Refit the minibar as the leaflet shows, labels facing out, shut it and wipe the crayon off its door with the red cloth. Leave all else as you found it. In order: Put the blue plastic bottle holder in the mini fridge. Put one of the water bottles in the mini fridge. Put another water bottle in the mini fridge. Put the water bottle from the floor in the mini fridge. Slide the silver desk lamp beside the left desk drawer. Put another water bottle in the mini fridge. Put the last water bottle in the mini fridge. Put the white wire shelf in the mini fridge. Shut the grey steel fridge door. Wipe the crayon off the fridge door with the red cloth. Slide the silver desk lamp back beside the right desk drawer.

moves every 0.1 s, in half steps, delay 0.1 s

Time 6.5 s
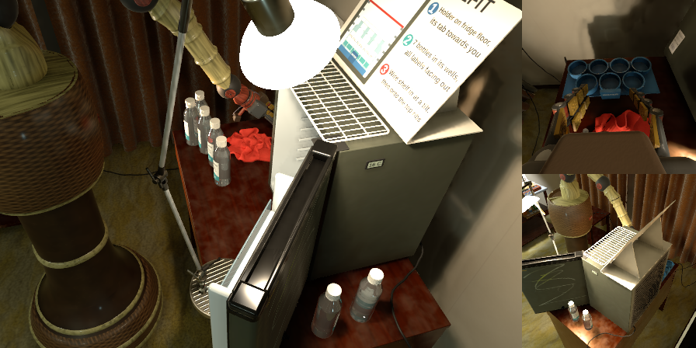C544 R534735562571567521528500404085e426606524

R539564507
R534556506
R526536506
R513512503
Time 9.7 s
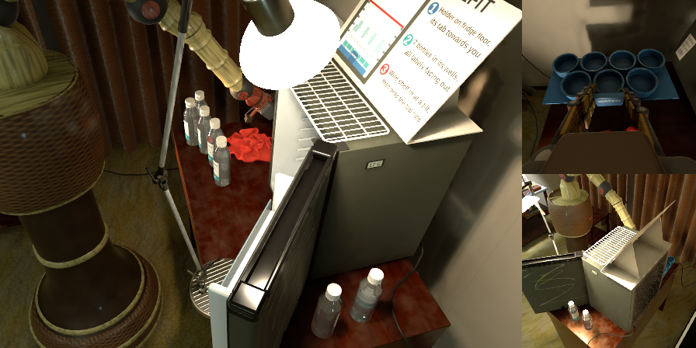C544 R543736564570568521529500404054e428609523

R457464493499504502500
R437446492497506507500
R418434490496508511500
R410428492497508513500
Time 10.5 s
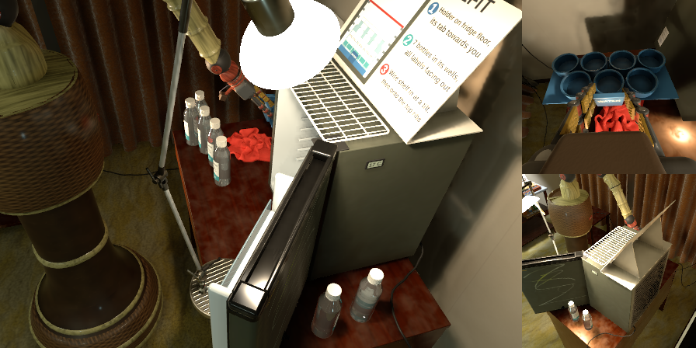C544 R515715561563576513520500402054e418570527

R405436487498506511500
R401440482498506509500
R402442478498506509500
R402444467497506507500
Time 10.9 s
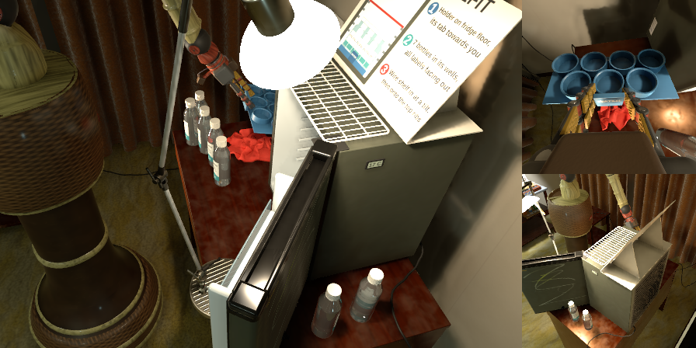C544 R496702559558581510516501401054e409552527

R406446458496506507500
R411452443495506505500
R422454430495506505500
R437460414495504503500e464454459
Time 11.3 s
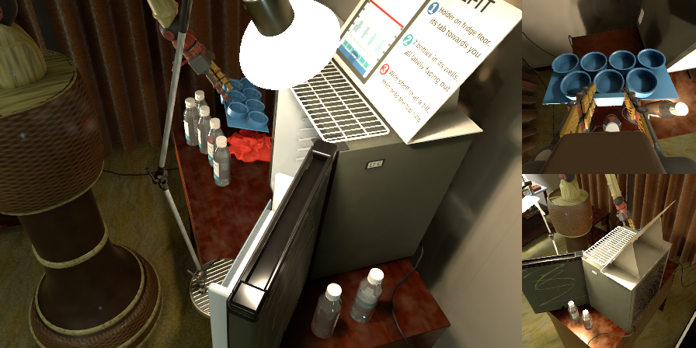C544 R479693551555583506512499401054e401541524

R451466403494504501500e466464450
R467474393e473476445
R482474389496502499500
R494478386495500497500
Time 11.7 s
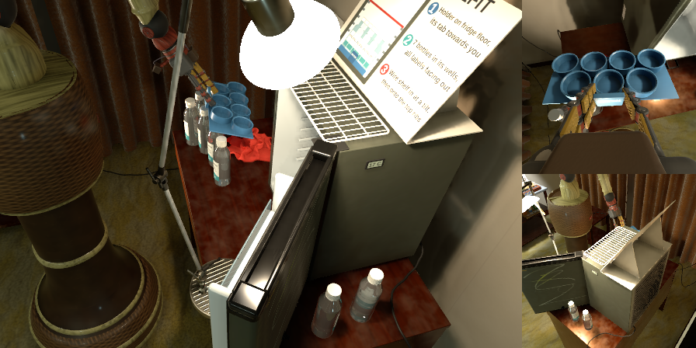C544 R468686530554584503510496401054e391531509

R502482385495500495500
R510486385494500493500
R514488386494500493500
R519494387494498491500
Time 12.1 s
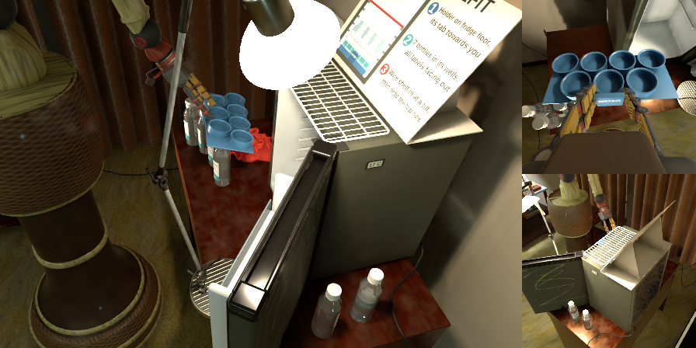C544 R469683510555583501511494401054e386531499

R521500386496496491500e503518450
R523506388495496489500e530516452
R526516389495494489500
R525532394495494487500
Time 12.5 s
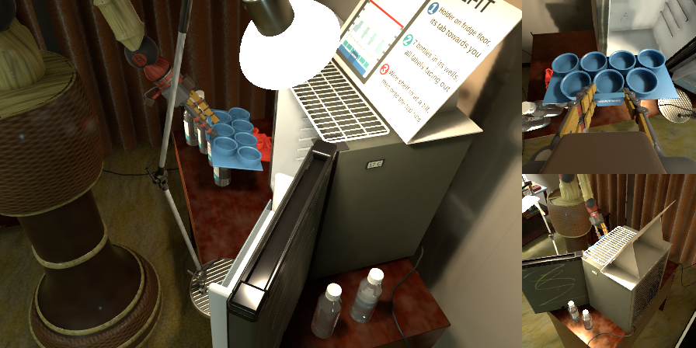C544 R474684485560580501515490402054e388536486

R522544398496492484500
R513556407496492484500
R511562413496492484500
R507570424496492484500
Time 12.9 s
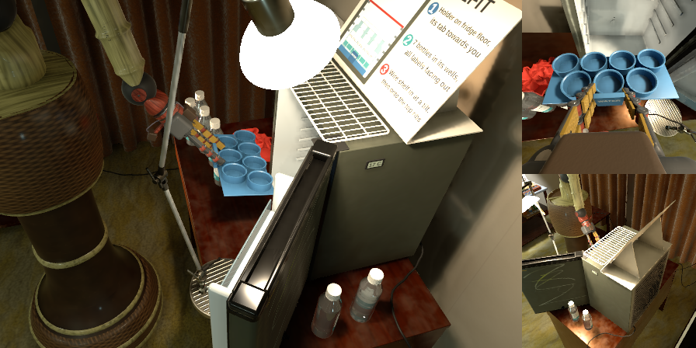C544 R479695465567574505521488403054e398548471

R503574434495490487500
R503560450497494488500e534572445
R500542463498496492500e533550455
R498520482499498494500
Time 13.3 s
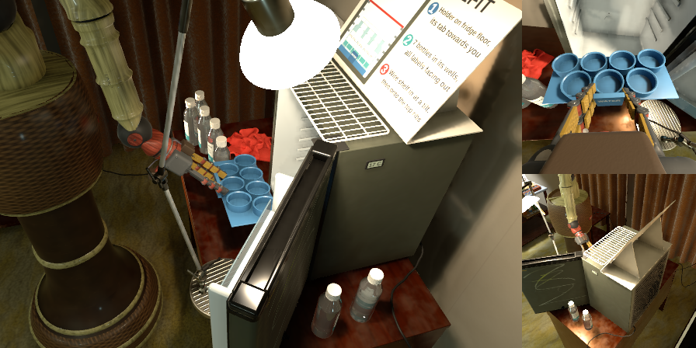C544 R480709453573568508526484405054e405562459

R497502495
hold
hold
hold
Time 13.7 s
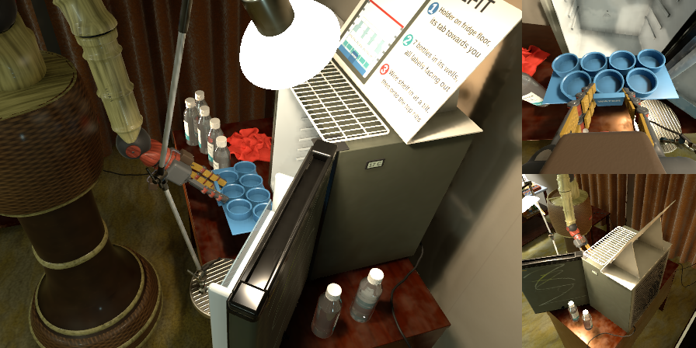C544 R480711451574567509526484405054e406563458

R500496498
R499496496
R499494496
hold
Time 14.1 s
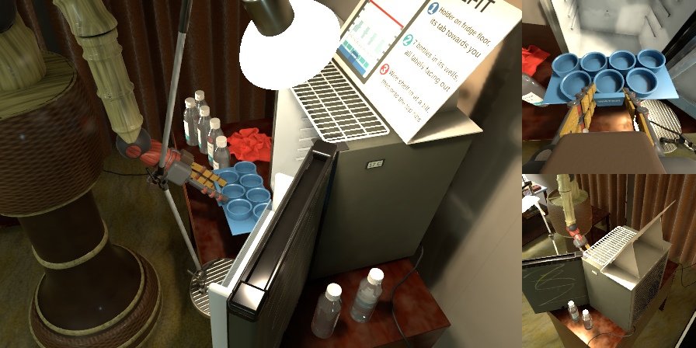C544 R480711451573567509526484405054e406563458

hold
hold
R520502499495500497500
R547510497489500496500
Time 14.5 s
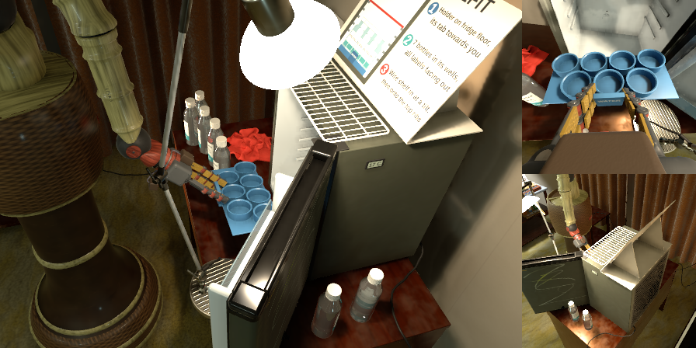C544 R481711451574567508526484405054e406563458

R569516496486500495500
R576518499485500495500
R581518502486500495500
R582516508491500496500
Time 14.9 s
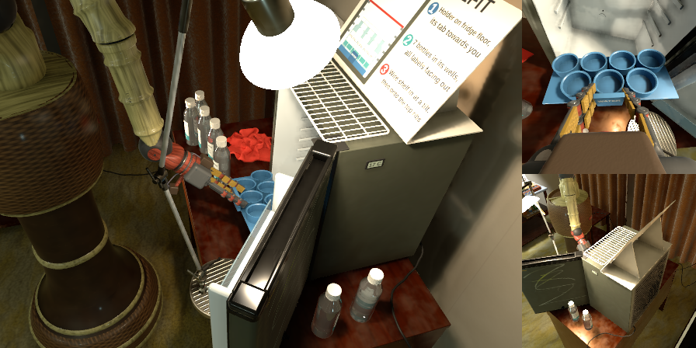C544 R498717450575566501525472407054e413572463

R586514515495500497500
R587512521497500497500
R588512525
R588514525
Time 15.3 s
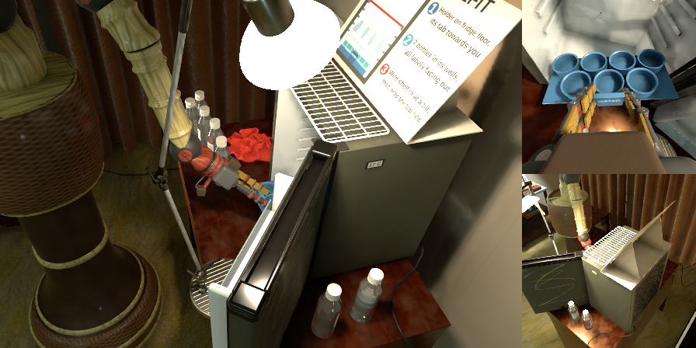C544 R516721454575566499525470408054e421580468

R591516522506500499500
R593520519513500501500
R596526517523500503500
R597532512530500505500
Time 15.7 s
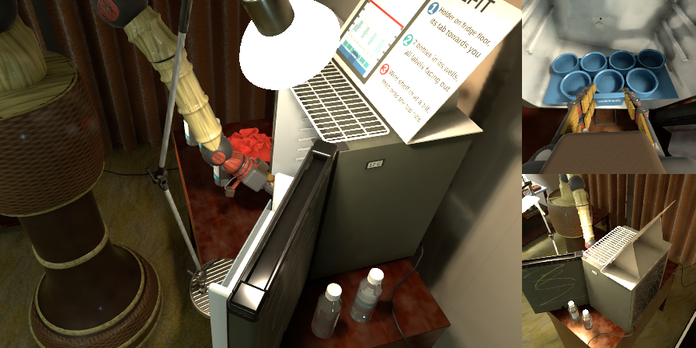C544 R533725457574567503525476406054e429587469

R590536506532500507500
R581534504530500505500
R554534504521500503500
R526534504510500500500
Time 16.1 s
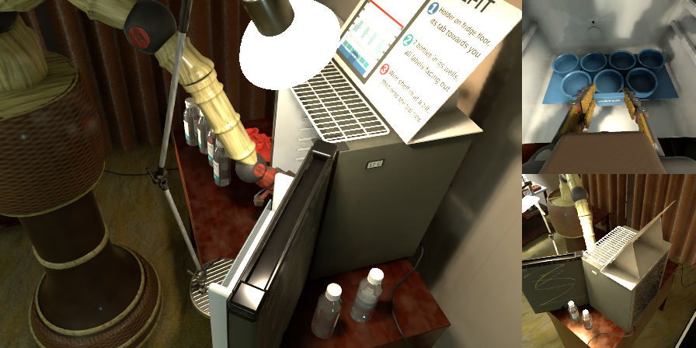C544 R553736459570569519527499404054e445601463

R505520503503502497500
R498504500
hold
hold
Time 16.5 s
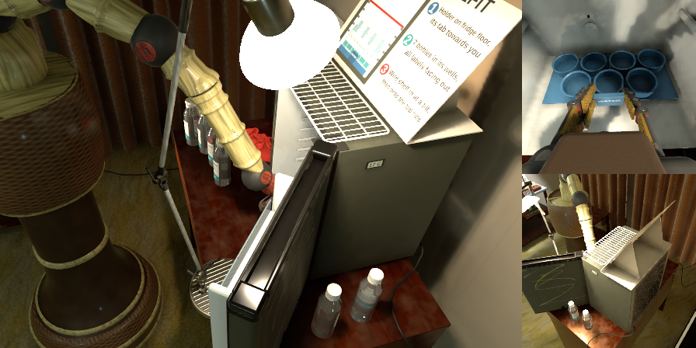C544 R554739459570569519526500403054e445605463

hold
hold
R496494501e485526506
R495494503e483522506
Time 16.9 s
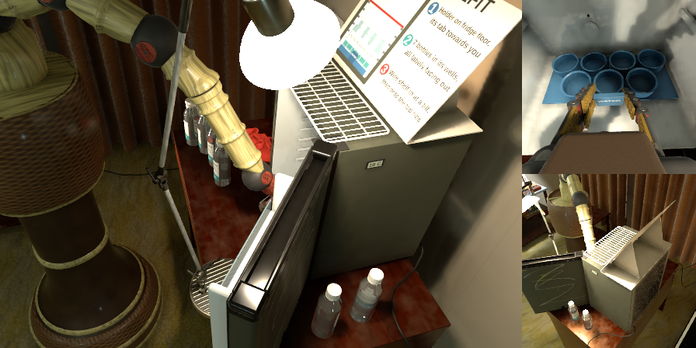C544 R554739459570569519526501403054e444606463

R493492504e493516504
Re504506501
hold
hold
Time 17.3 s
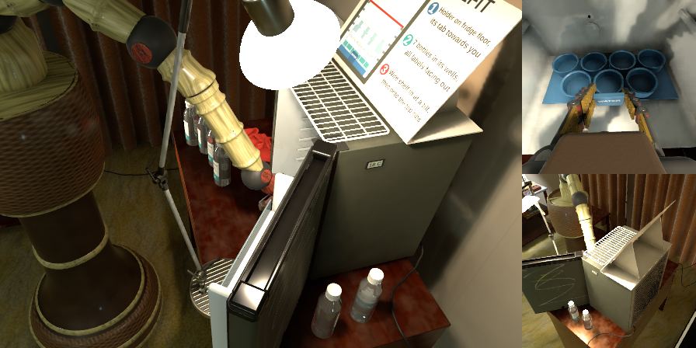C544 R554739460570569519526500403054e443607464

R496496501500500500521
hold
hold
hold
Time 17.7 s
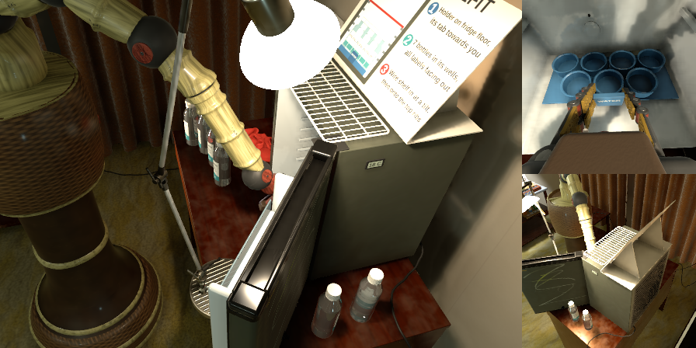C544 R554739460570569519526501403056e443607464

hold
hold
hold
hold
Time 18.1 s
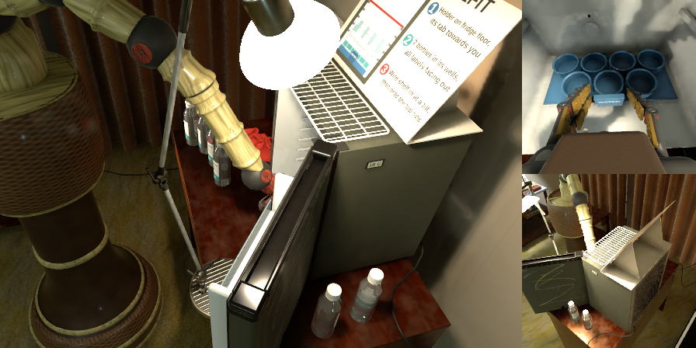C544 R554739460570569519526500403076e443607464

R494490499
R481472496
R468448493
R457420490
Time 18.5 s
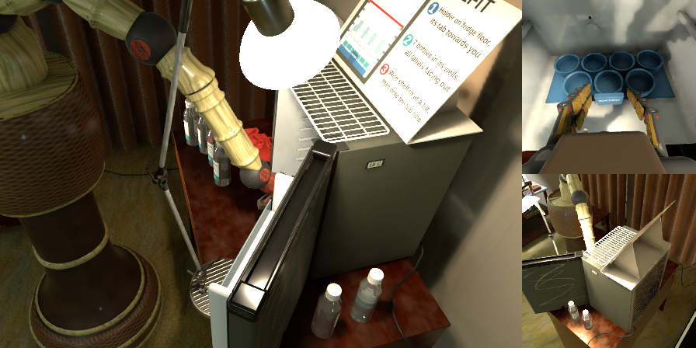C544 R551734459570569519526500403076e442601463

R450404489501498498500
R452398489
R457406490501500498500e468422495
R468424493
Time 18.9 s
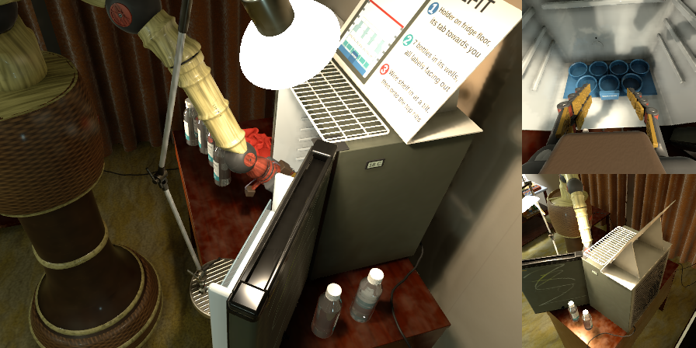C544 R542715456572567519526500403075e435582462

R476448495
R487474499500498500500
hold
hold
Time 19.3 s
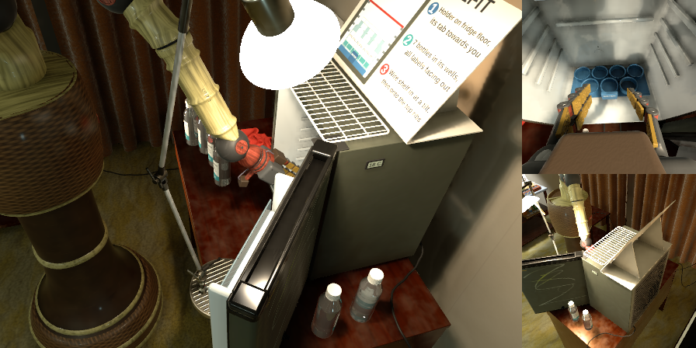C544 R539709456572567520526500404075e432576462

R476492512501498498480
R452486523501496496500
R427484538501494496500
R414482545503492493500
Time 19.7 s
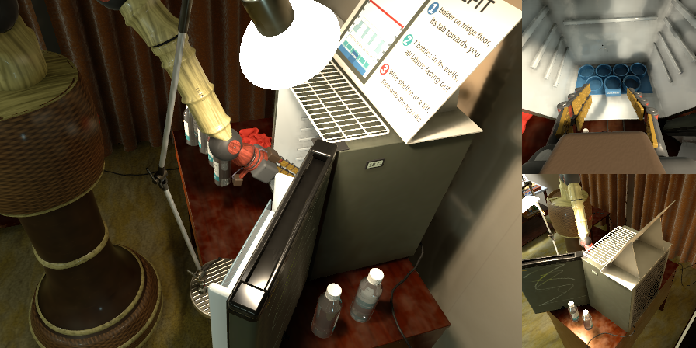C544 R532707459572565522528500404071e428572463

R405484551504488493500
R403484551504488493500
R403484551503488493500
R403486551503488493500
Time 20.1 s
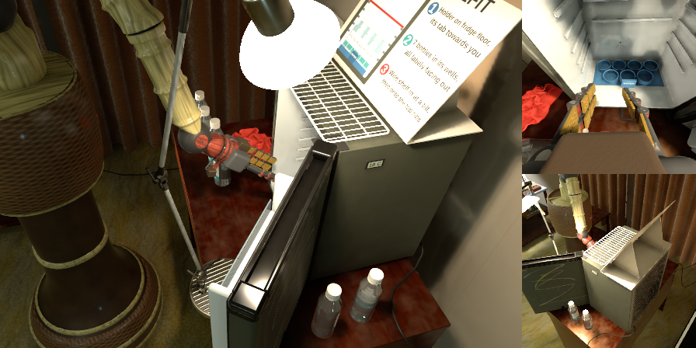C544 R512705470574561528535500406055e420566465

R403484551504488493500e461484509
R401484552504488493500
R401482552504488493500
R401482552504488493500
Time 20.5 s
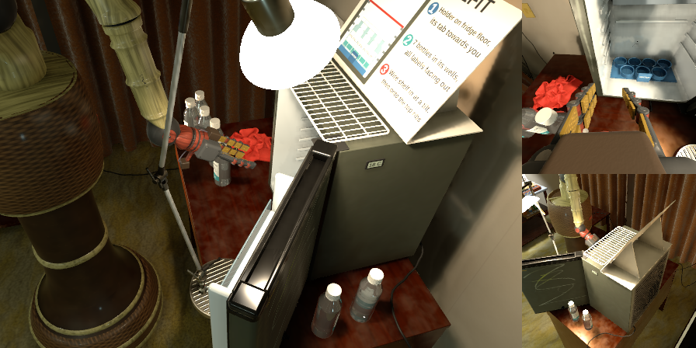C544 R493701480574557535542500409055e411562467

R403484551504490493500
R403486551504490493500
R405484551504488493500
R410484548504488493500
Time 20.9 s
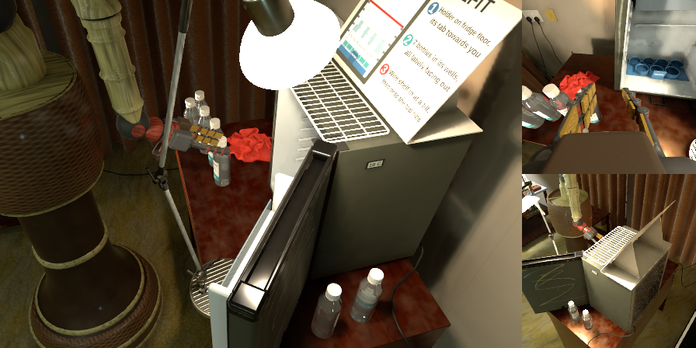C544 R473699491574553541548500412055e405559469

R429486537503490495500
R449490526501494496500
R473494515501496498500
hold
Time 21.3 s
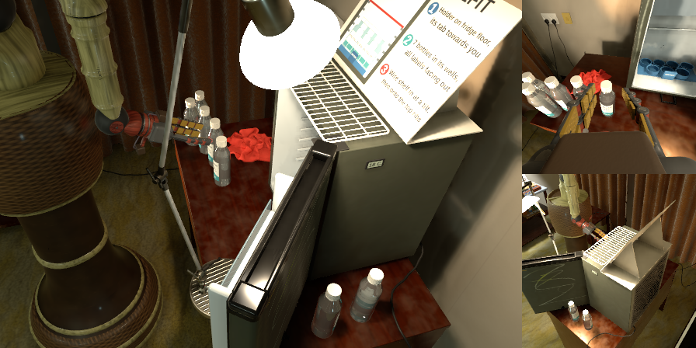C544 R463697496574550544552500414055e402558469

R498496500
hold
R499496502
R513500511
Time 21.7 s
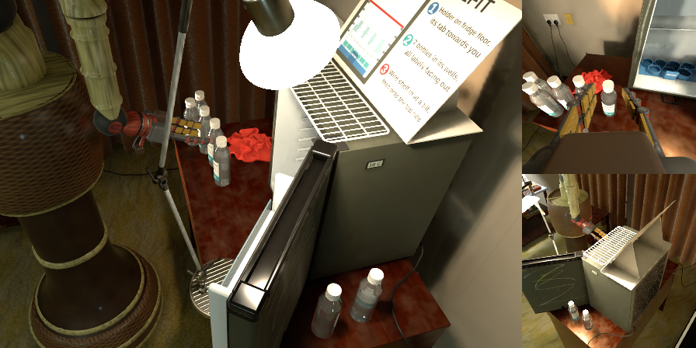C544 R462697496574550545552500415056e402558469

R532504523
R554508537
R563516543
R556528538
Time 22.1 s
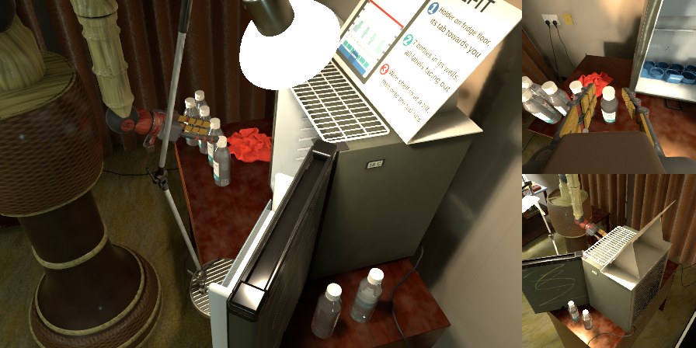C544 R471699502574550546553500415055e405560473

R539540528
R523542517
R511536510
R501520504
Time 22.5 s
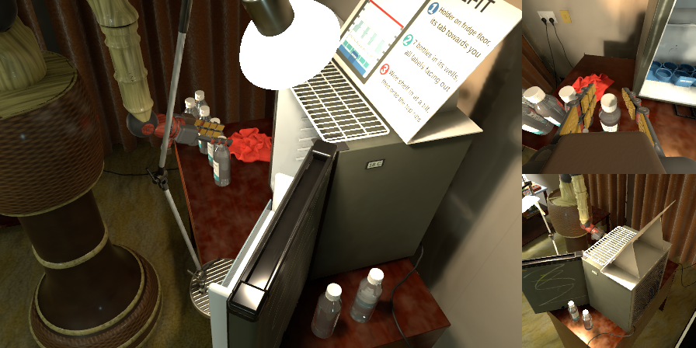C544 R480708508574550546553500415056e412570479

hold
hold
R498496500500500500464
hold
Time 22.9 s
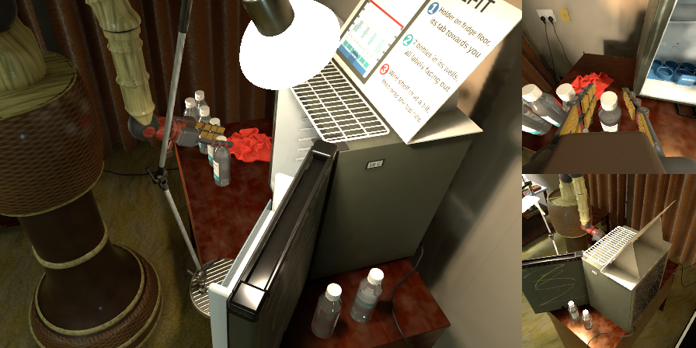C544 R479709508574550546552500415055e413571479

hold
hold
hold
R496496499
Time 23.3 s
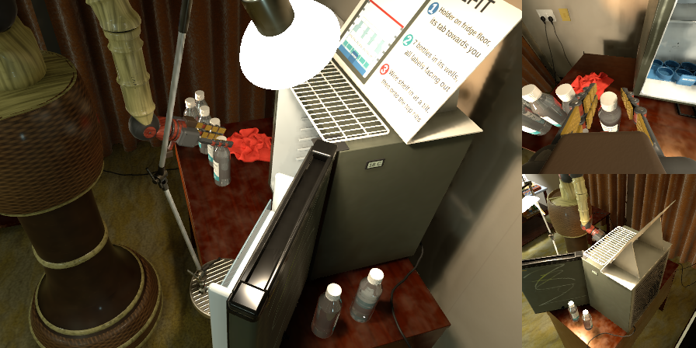C544 R480709508574550546552500415046e413571479

hold
hold
hold
hold
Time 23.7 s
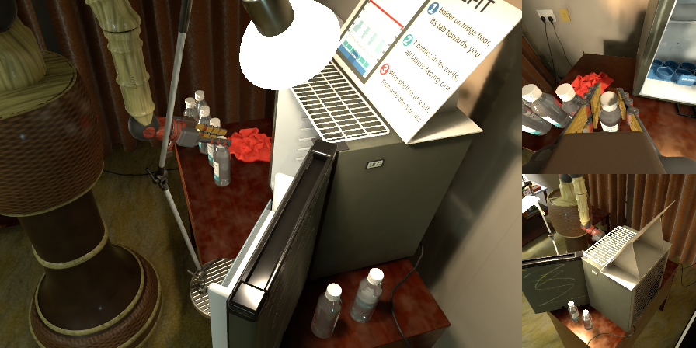C544 R480709507574550546552500415031e413571479

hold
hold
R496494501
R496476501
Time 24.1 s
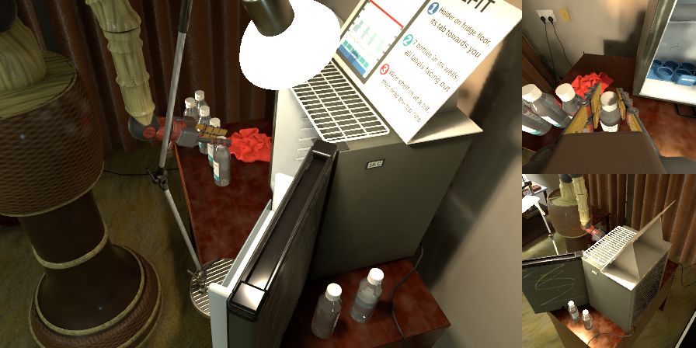C544 R480709508574550546552500415031e413571479

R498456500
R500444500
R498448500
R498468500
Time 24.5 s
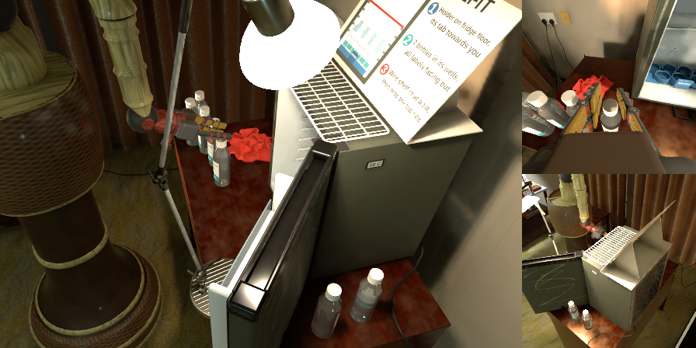C544 R479700507574550545552500415032e410563479

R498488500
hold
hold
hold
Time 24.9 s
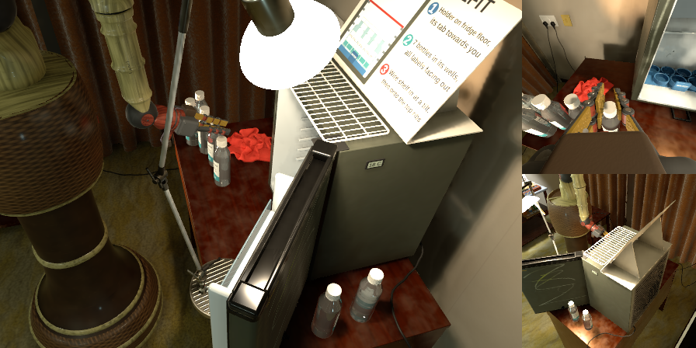C544 R480699507574550546552500415019e409562479

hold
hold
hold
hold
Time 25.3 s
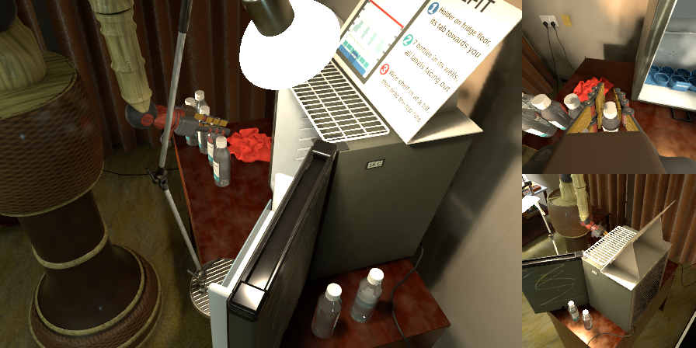C544 R480699507574550546552500415019e409562479

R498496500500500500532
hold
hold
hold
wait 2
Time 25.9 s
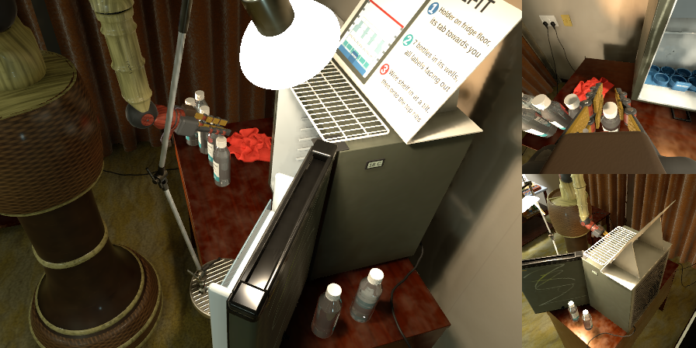C544 R480699507574550546552500415029e409562479

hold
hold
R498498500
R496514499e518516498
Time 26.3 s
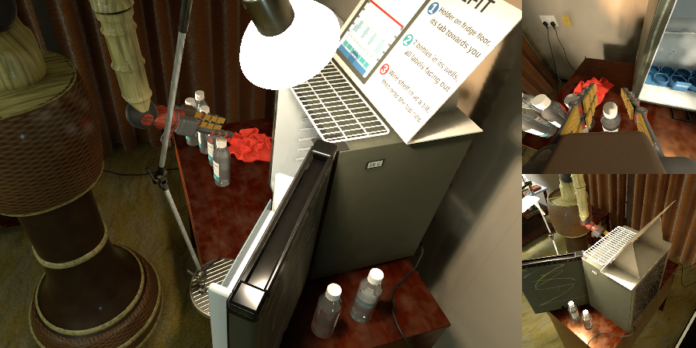C544 R480699507574550546552500415051e409562479

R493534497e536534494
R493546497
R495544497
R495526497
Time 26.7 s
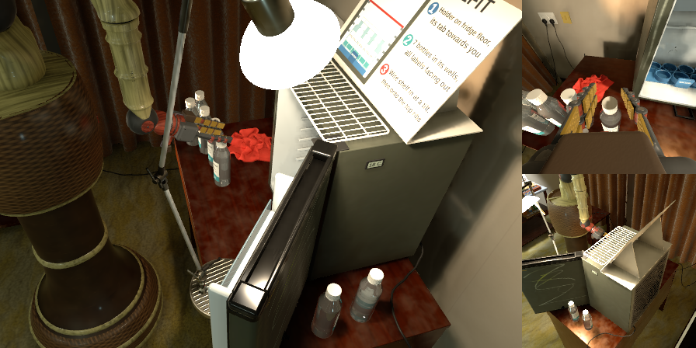C544 R479707507573550546553501415051e415569478

R494510499
hold
R496496501498500500469
hold
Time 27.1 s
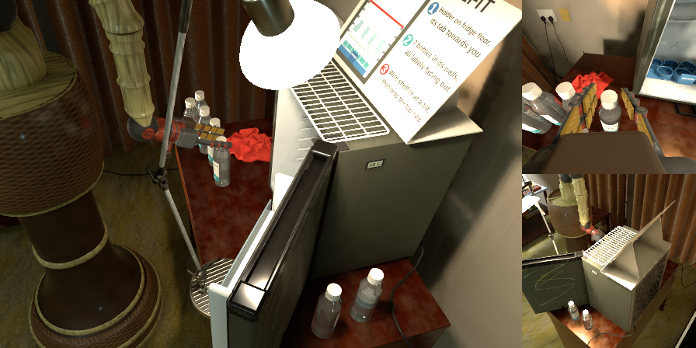C544 R479710507574550546553500415051e415571478

hold
hold
hold
hold
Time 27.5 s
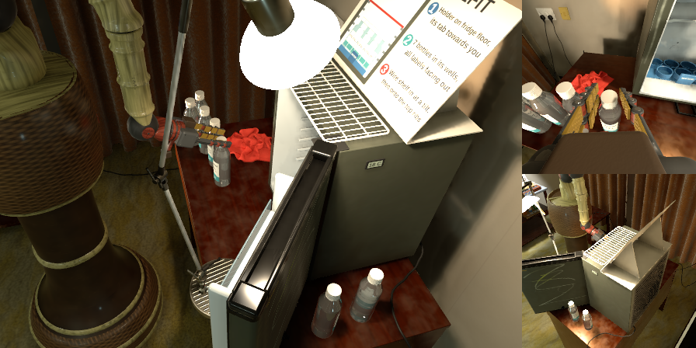C544 R479709507573551545553500415035e415571478

hold
hold
hold
hold
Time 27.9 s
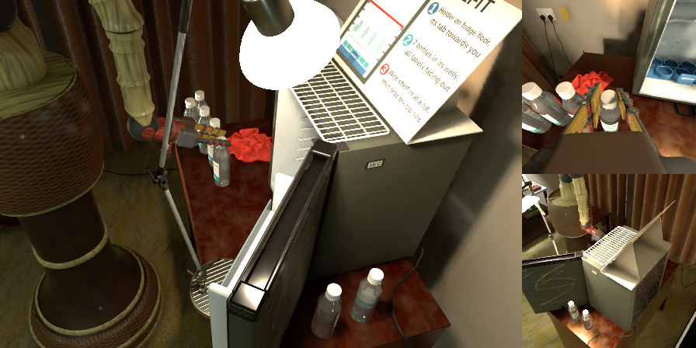C544 R479709507573551545553500415031e415571478

R498494500
R498480500
R498458500
R498446500
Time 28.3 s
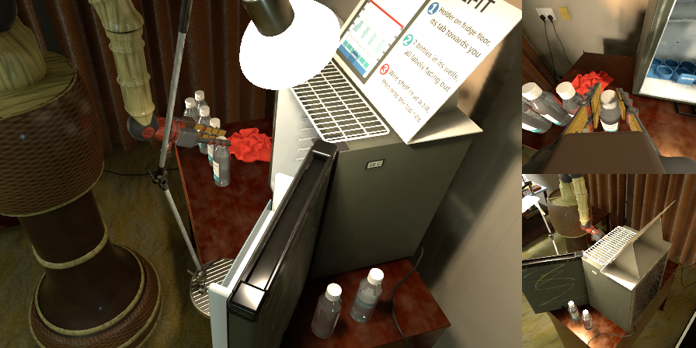C544 R479709507573551545553500415031e415570478

R496446499
R498464499
R498482500
hold
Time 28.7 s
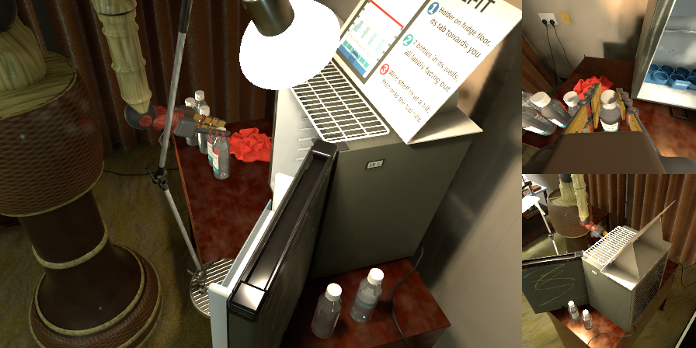C544 R479699507573551545552500415031e412561479

R498496500
hold
hold
R515490484
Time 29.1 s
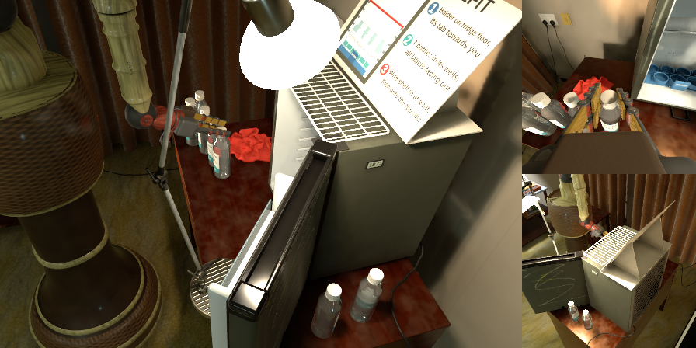C544 R479699507573551545553500415031e412561479

R537486467
R563480446
R577478435
R586474427
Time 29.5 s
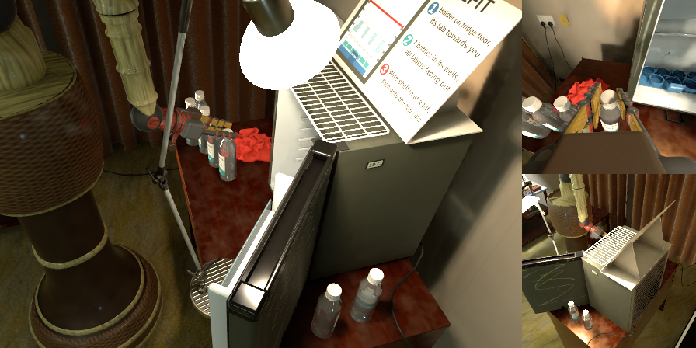C544 R488698499573551546553500415031e414561472

R586472427
R587470433
R590470438
R597472451
